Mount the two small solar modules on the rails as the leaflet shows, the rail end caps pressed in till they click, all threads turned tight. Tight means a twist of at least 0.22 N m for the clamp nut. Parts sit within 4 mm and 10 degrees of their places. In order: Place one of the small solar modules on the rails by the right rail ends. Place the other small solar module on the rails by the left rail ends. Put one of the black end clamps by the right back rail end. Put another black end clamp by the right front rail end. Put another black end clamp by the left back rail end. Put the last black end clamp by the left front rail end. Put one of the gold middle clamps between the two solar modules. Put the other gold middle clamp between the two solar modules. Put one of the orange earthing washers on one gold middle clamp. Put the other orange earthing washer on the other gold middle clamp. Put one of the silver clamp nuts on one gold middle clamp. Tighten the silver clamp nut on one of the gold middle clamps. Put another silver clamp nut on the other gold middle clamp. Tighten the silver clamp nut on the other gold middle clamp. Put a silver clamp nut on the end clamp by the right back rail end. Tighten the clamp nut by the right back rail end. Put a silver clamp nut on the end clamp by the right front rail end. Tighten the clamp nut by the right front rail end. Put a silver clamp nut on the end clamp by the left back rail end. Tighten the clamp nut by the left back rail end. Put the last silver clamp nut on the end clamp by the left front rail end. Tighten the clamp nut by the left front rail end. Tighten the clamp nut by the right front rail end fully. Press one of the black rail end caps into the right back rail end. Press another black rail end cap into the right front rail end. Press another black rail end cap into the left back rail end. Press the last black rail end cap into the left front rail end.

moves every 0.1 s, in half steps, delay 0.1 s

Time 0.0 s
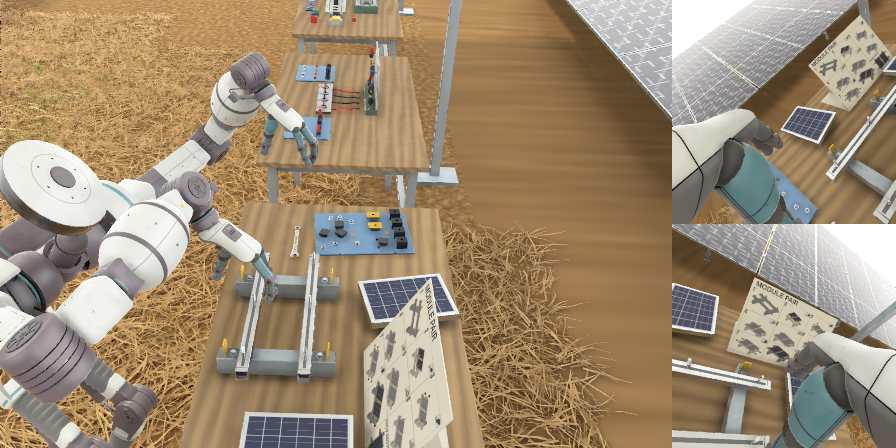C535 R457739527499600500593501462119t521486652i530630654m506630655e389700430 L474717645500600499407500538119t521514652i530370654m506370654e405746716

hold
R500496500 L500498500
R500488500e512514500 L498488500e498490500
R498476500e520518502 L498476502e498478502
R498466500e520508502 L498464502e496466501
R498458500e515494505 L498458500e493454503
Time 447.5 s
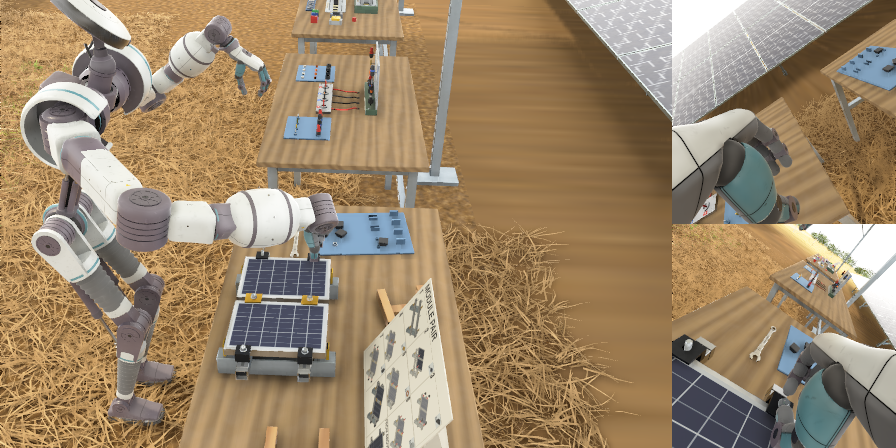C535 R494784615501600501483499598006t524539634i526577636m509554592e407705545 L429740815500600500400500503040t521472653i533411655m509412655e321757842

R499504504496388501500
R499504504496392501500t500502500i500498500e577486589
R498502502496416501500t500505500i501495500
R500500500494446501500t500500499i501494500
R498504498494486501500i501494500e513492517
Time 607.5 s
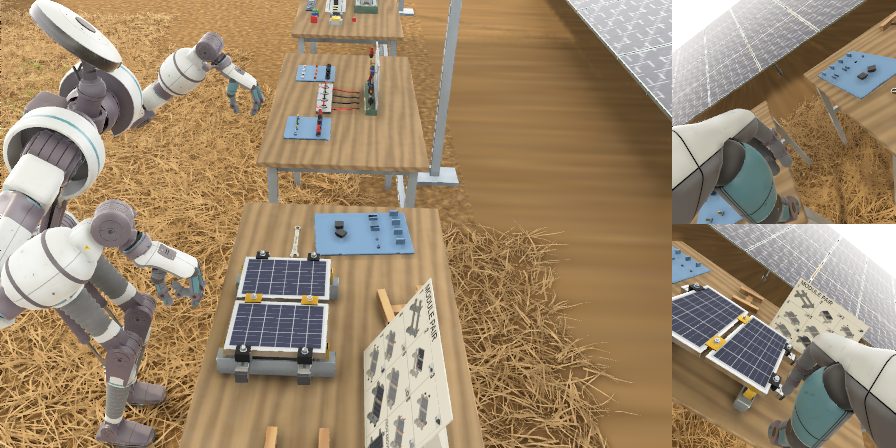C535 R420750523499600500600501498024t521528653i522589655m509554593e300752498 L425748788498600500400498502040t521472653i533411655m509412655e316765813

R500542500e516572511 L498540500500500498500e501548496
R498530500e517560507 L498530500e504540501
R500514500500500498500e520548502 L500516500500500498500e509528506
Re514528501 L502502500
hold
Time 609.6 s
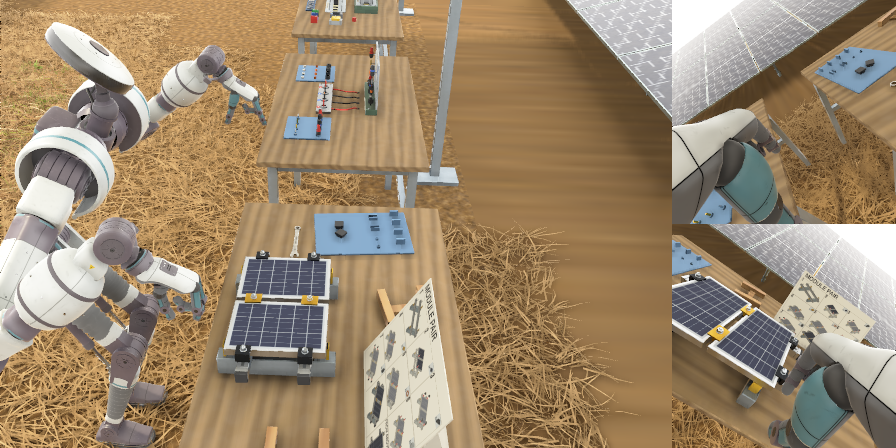C535 R420760523500600500600500498024t521528653i522589655m509554593e305771501 L427758786500600499400500503078t522510653i522377655m508446593e318776814

L576512439491518496500t500492500i500509499
L585514434489518496500t499495500i499509500
L588514430488518498500t499495499i499510500
L588514427490518498500t500493499i500510500
L575510434494514499500t500491500i500511500
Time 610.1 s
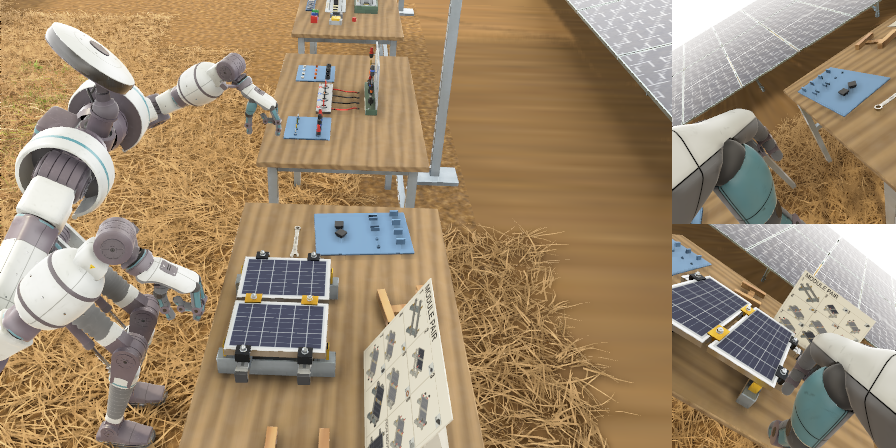C535 R420760523500600500600500498024t521528653i522589655m509554593e305771500 L449761769500600490402502519055t521495653i521395655m508446593e334759823

L554508451496508499500t500490500i500511500
L539506464498506500500t500489500i500505500
L532506469498506500500t500489500i500505500
L532504467498506500500t500490500i500504500e530420514
L531504473t501492499i502512498m500500499e525430511
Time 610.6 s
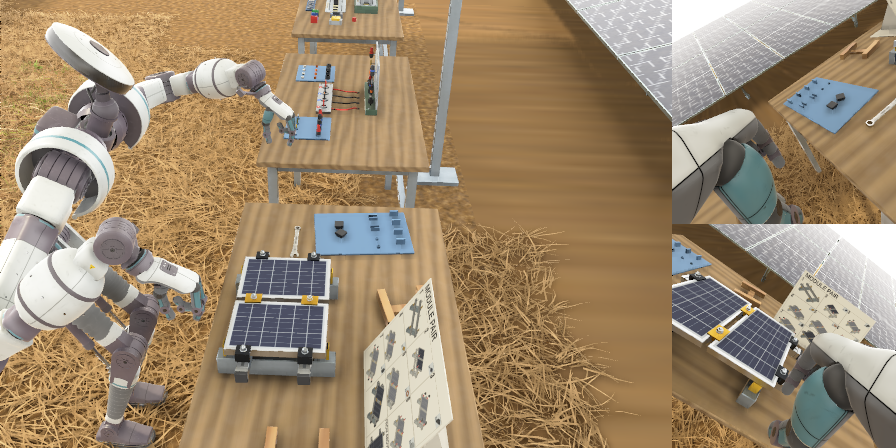C535 R420760523500600500600500498024t521528653i522589655m509554593e305771501 L461763758498599489403501526035t521481653i521406655m508446593e342742827

L526504478498502500500t500501500i500501500m500499500e531476499
L522504480498502500500t500501500i500499500m500500501e534532490
L522504478500502500500t500497500i500502500m500500501
L522502480500502500500t501482497i502517497m500500497
L522502478502504500500t500498500i500498500m500500499
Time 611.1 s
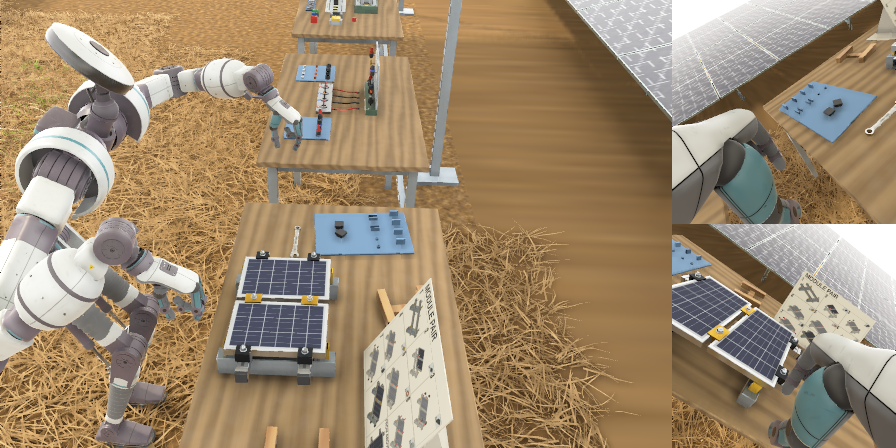C535 R420760523500600500600500498024t521528653i522589655m509554593e305771501 L468764751497599489404500528024t521474653i523413654m508446593e353742825

L520502477i499493501m500500501
L522504478502502502500
L532506467502502502500
L551508444506506503500
L566512427507506505500
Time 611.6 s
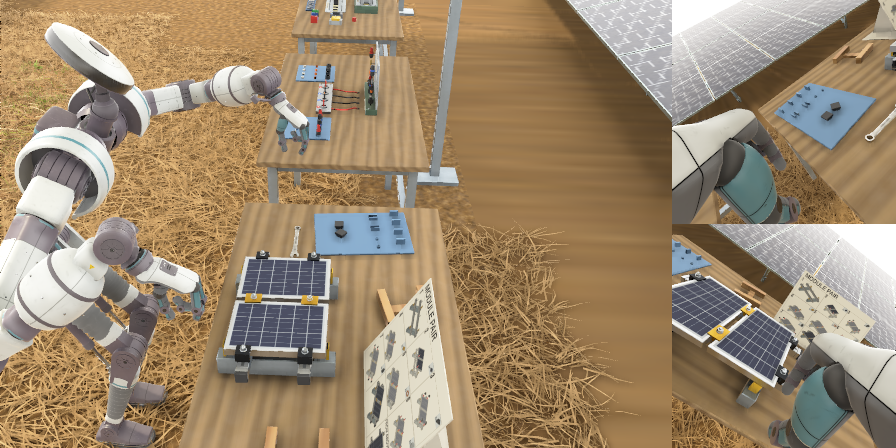C535 R420760523500600500600500498024t521528653i522589655m509554593e305771501 L473765745495599490405499531025t521474653i522410654m509446593e363751821

L573514414511504506500
L572516407515502505500
L568516403520502502500
L566518402522498500500
L564518402527494499500
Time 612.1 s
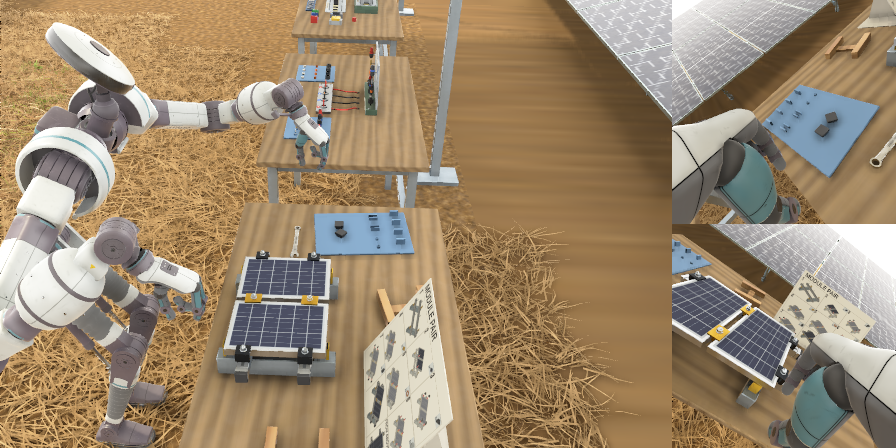C535 R420760523500600500600500498024t521528653i522589655m509554593e305771500 L493769721490599503406489534026t521474653i522410654m509446593e401764795

L563518400531488495500
L561514399539482489500
L554516404542476483500e592482395
L546526413543474477500e577484400
L535542431539474475500
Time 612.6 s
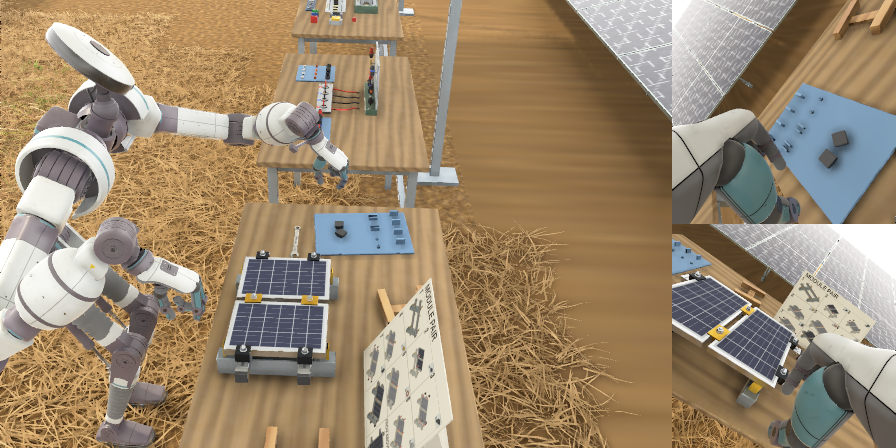C535 R420760523500600500600500498024t521528653i522589655m509554593e305771500 L507773699492595529402487518026t521474653i522410654m509446593e423762773

L523560453531480477500
L512570476519486485500
L505574493
L502564500503498496500
L499546504e486516510
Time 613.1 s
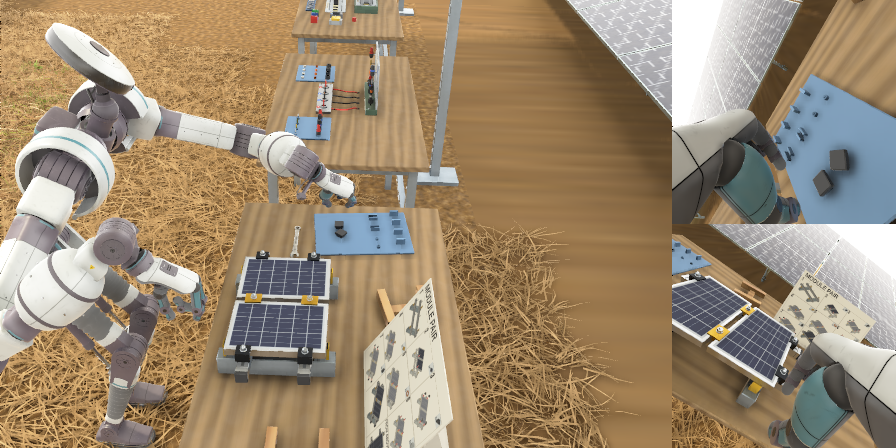C535 R420760523500600500600500498024t521528653i522589655m509554593e305771501 L513788689499587550400499500026t521474653i522410654m509446593e429767758

L498530502
hold
hold
hold
hold
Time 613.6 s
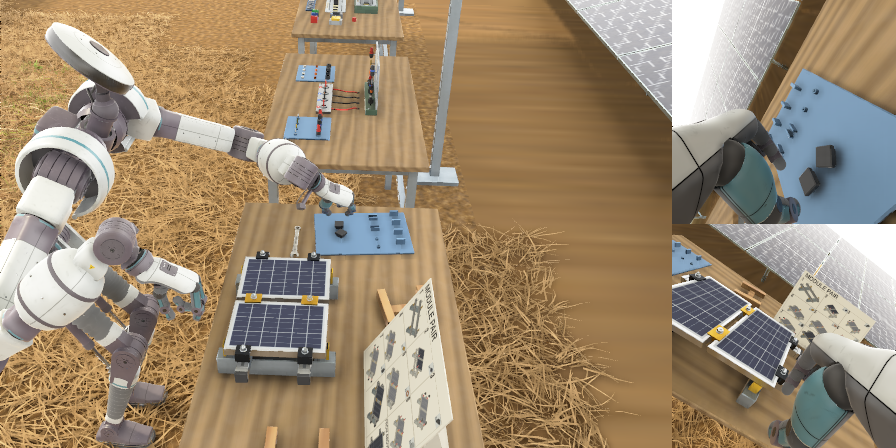C535 R420760523500600500600500498024t521528653i522589655m509554593e305771501 L513794689500587550400500500026t521474653i522410654m509446593e428768759

L502510500
L504522499
L506534499500502500500
L506540499
L504538501
L502530498
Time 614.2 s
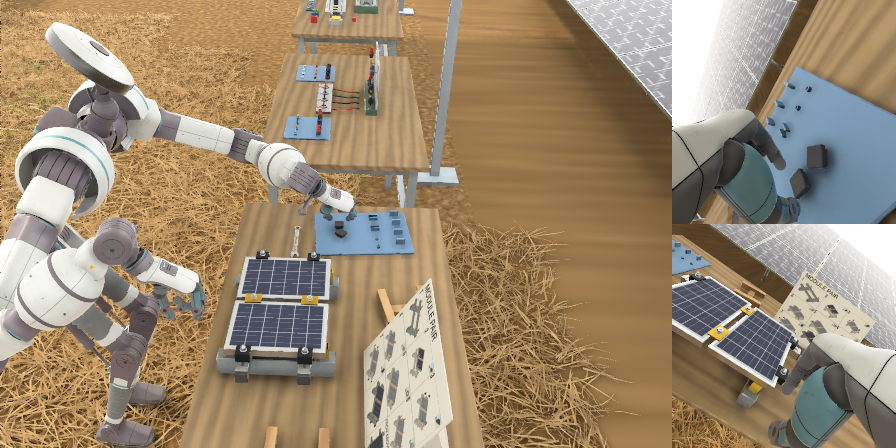C535 R420760523500600500600500498024t521528653i522589655m509554593e305771501 L514801689500587550400500501026t521474653i522410654m509446593e427771758

L500520500
L498516500
L500508500
hold
hold
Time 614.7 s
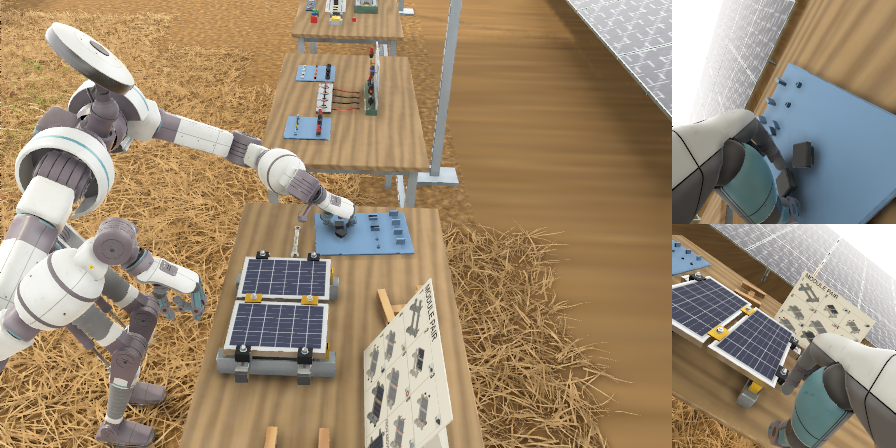C535 R420760523500600500600500498024t521528653i522589655m509554593e305771501 L514805688500587550400500501026t521474653i522410654m509446593e426773758

Lt501498500i500501500
Lt500495500i500504500
hold
Li500504500
Lt501496500i501504500
Lt501496500
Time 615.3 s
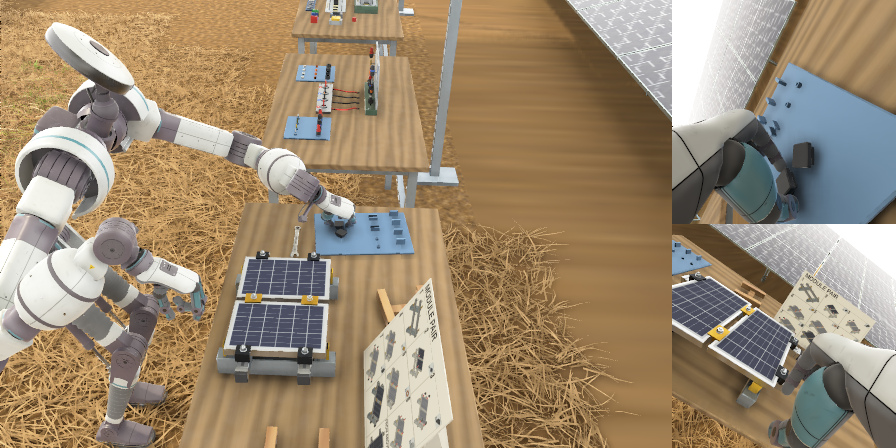C535 R420760523500600500600500498024t521528653i522589655m509554593e305771501 L514805689500587550400500501020t521470653i522414655m509446593e426773758

Li501504500
Lt500496500i500504500
Lt500496500i500505500
Lt500496500i500506500
Lt501498499i501504499
Lt501492498i501511497m500500497
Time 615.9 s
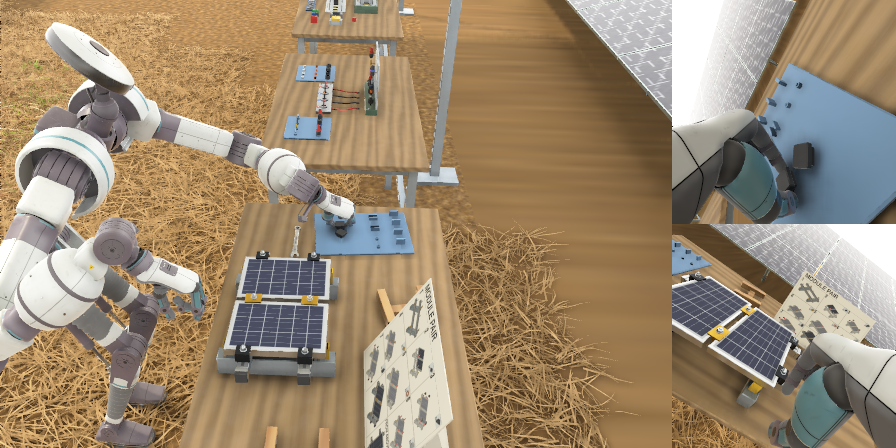C535 R420760523500600500600500498024t521528653i522589655m509554593e305771501 L514805688501587550400501501014t521465653i523417655m509446593e426773758

Lt502485496i503517495m500501496
Lt502483495i503517495
Li503517495m500500496
Lm500500496
Lm500500496
